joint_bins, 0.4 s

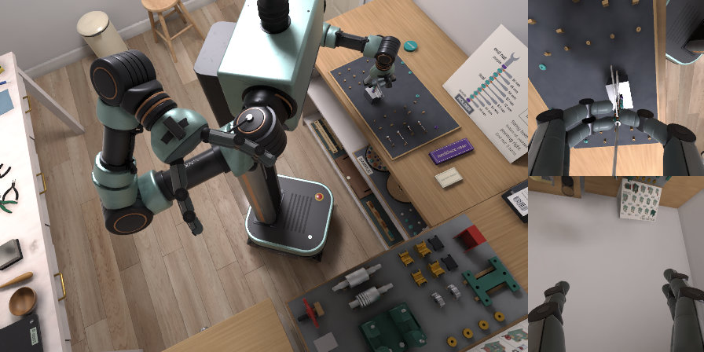R joints 103 138 133 -56 105 129, 102 -431 1647, 79 -46 -39, 52 85 5, 126, tips 0 -75 146, 12 74 147, -12 74 147. L joints -19 26 109 15 -90 33, 317 385 936, -1 17 -99, -91 -41 -7, 6, tips 0 12 129, 12 -12 130, -12 -10 130. Torso joints 937. Base. Camera 262 -595 2130, -22 37 -90, 96 26 -12

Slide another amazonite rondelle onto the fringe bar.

128 128 128 128 128 128 255 128 128 128 128 128 128 128 128 128 128 128 128 128 128 128 25 128 129 128 128 128 128 128 127 128 128 128 128 128
